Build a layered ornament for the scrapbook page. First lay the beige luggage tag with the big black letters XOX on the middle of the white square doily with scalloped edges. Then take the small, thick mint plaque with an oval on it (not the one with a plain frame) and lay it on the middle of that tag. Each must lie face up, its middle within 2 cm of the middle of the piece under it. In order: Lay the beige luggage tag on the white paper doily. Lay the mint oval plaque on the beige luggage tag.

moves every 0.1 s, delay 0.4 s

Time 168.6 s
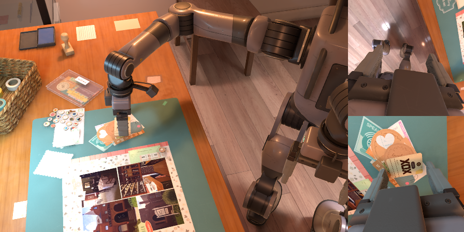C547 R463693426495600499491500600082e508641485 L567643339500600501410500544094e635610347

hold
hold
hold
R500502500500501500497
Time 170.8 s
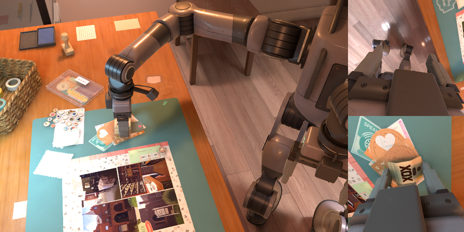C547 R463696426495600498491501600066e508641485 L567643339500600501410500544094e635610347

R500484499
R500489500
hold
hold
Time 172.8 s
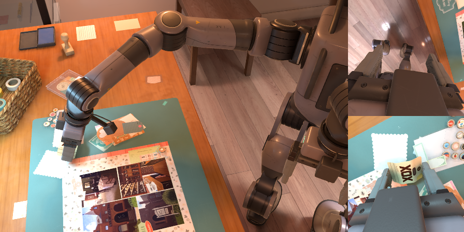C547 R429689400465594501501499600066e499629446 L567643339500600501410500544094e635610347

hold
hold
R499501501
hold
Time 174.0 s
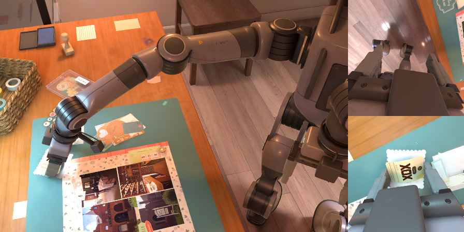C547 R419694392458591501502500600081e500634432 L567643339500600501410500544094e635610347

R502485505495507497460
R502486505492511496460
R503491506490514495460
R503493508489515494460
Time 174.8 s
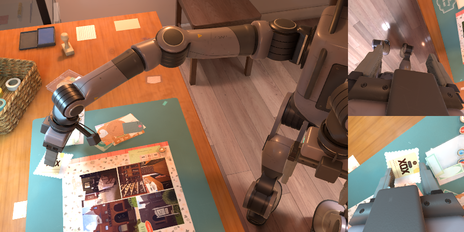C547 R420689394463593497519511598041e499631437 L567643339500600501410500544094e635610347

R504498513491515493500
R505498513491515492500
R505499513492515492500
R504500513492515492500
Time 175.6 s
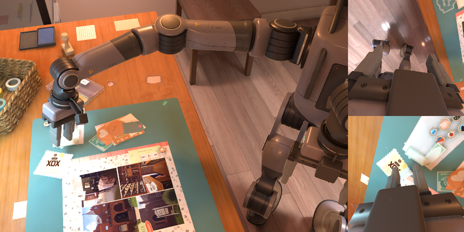C547 R423686404477596483560528575029e498631449 L567643339500600501410500544094e635610347

R504502511493516491500
R504503510494515490500
R503503509495514490500
R503503506495515490500
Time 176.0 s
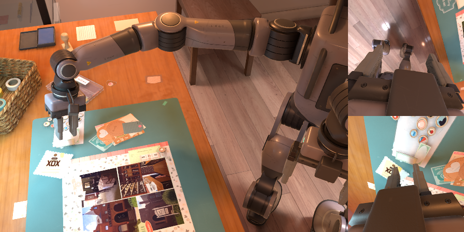C547 R425687410486596475581526553029e499632454 L567643339500600501410500544094e635610347

R503503505495515490500
R502504504495514489500
R502503502496511492500
hold
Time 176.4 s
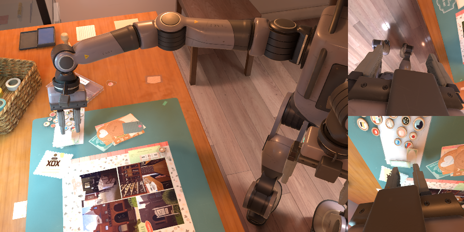C547 R427688414493595469594517531029e499633455 L567643339500600501410500544094e635610347

hold
hold
hold
R501508499500499499500
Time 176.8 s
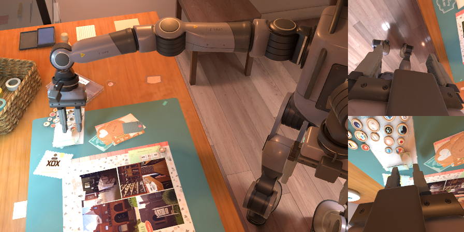C547 R428689415500593463599504510029e498635452 L566643339500600501410500544094e635610347

R502514498
R501515499
R500510500
R500507500
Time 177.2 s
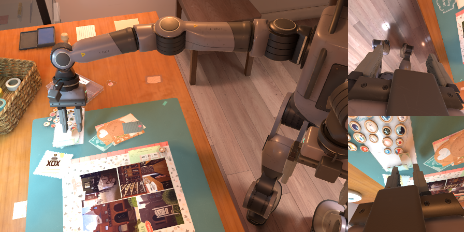C547 R428689416500593462599504510029e498635453 L567643339500600501410500544094e635610347

R500505500
R500503500
hold
hold
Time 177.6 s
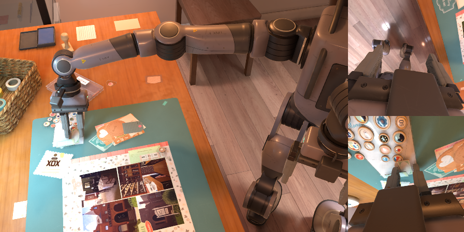C547 R429695415501593462599503510029e498637451 L567643339500600501410500544094e635610347

R500503500501499500491
hold
R500503500500500500500
hold
hold
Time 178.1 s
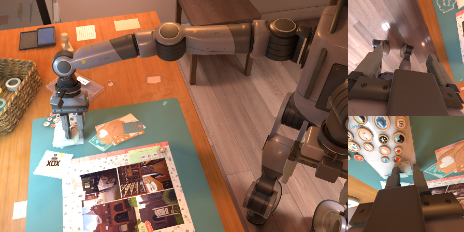C547 R429695415501592462599503510029e498638451 L567643339500600501410500544094e635610347

hold
R500500500
R500496500
R500491500
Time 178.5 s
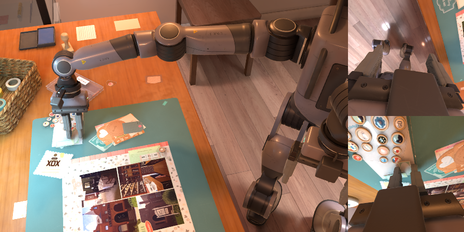C547 R429695415501593462599503511022e498638450 L567643339500600501410500544094e635610347

R501488500
R502490501
R505494501e501491516 Le500499500
R509497502
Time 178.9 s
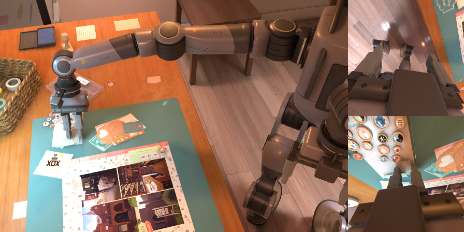C547 R429694415501593462599503511022e498637451 L567643339500600501410500544094e635610347

R511498503
R509499502
hold
R501500500
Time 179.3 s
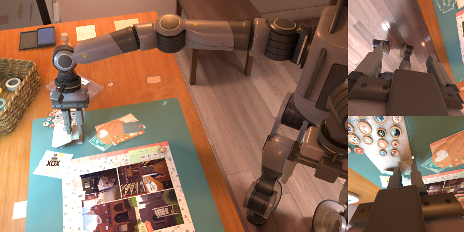C547 R430690415501593462599503511022e499634455 L567643339500600501410500544094e635610347

hold
hold
R499498498501507500500
R497496496502515500500
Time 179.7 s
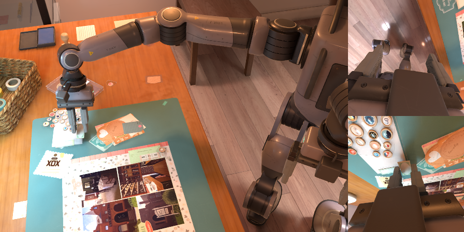C547 R433690416501593462599503511022e500633463 L567643339500600501410500544094e635610347

R495496494502519500500
R493496491501519500500
R492497488500518500500
R491497485500518501500
R490498484500518501500
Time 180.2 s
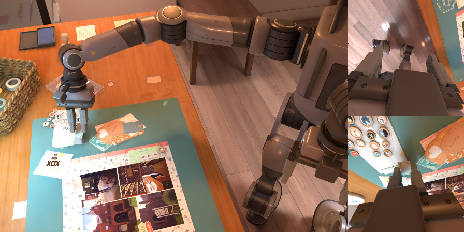C547 R432689415496593464600503496022e500633464 L567643339500600501410500544094e635610347

R490499482500518501500
R489500482499519501500
R488501482498519501500
R489502482498518501500
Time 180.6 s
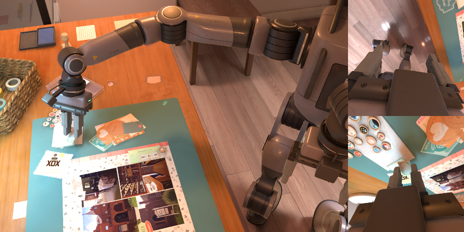C547 R429687410486593467595504469022e500632463 L567643339500600501410500544094e635610347

R489503482498518502500
R489504482497518502500
R490505484497518502500
R491508486497517502500
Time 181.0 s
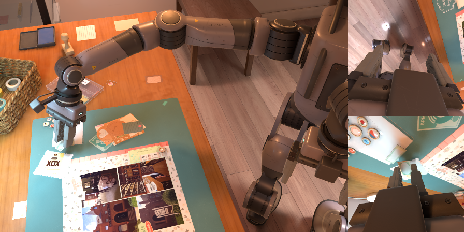C547 R424688402477593471583503444022e499631455 L567643339500600501410500544094e635610347

R492510488497514502500
R494513492498508501500
R497513494
R499508497
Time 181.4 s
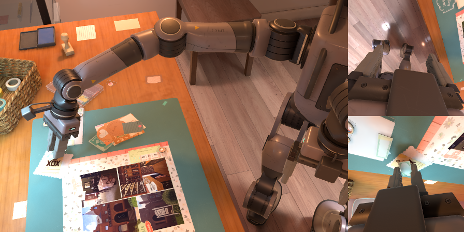C547 R420689395468591474567503426022e498632447 L567643339500600501410500544094e635610347

hold
hold
hold
R500500500500500500507
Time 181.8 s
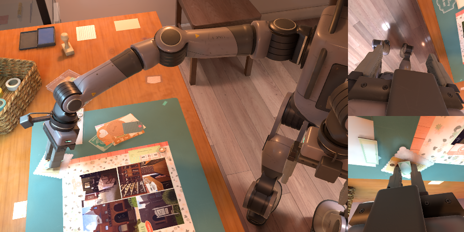C547 R417694391464590476557501418022e499635441 L567643339500600501410500544094e635610347

hold
hold
hold
R500498500
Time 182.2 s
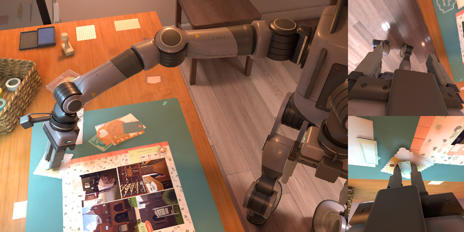C547 R417694391463590476557501418022e499635440 L567643339500600501410500544094e635610347

R502489501
R505478502500500500540
R514468505500500500540e500478528
R523464508500500500534e501480540
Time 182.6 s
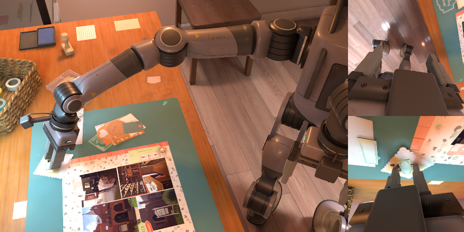C547 R417694391463590476557501418029e499635441 L567643339500600501410500544094e635610347

R528470510
R525479509
R516489506
hold
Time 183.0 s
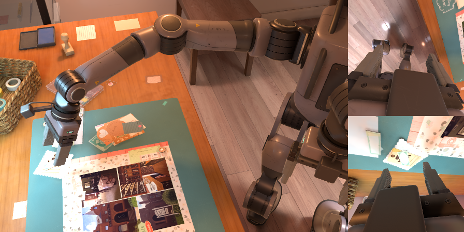C547 R420686392463590476557502418069e499629447 L566643339500600501410500544094e635610347

hold
hold
hold
hold
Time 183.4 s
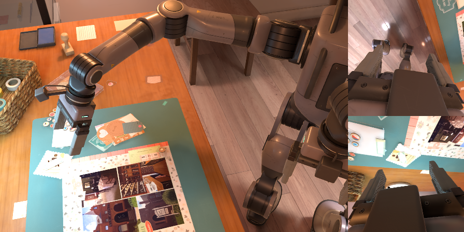C547 R430676396463590476557502418093e500627461 L567643339500600501410500544094e635610347

R500500500
hold
hold
hold
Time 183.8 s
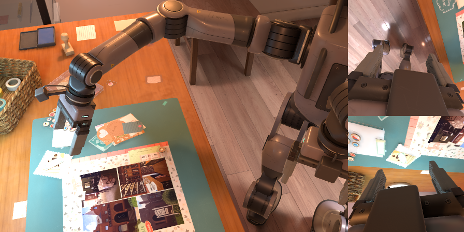C547 R430676396463590476557502418093e500627461 L567643339500600501410500544094e635610347

hold
hold
hold
hold
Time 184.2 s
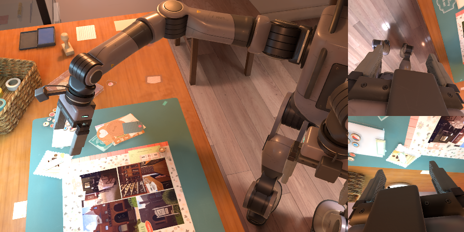C547 R430676396463590476557502418093e500627461 L567643339500600501410500544094e635610347

done
